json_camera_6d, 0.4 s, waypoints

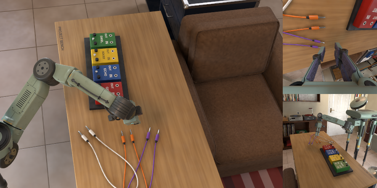R -21 98 1649, 21 20 96, -23 -94 25, 28. Base. Camera 1540, 6 -58 -81
{"arm": {"position": [-0.021, 0.098, 1.649], "rotation": [-0.951, 0.270, 0.152, -0.227, -0.941, 0.249], "gripper": 0.028}, "base": [0.000, 0.000, 0.000]}

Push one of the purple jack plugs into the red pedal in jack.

{"arm": {"position": [0.012, 0.123, 1.666], "rotation": [-0.766, 0.642, -0.020, -0.625, -0.737, 0.257], "gripper": 0.028}, "base": [0.000, 0.000, 0.000]}
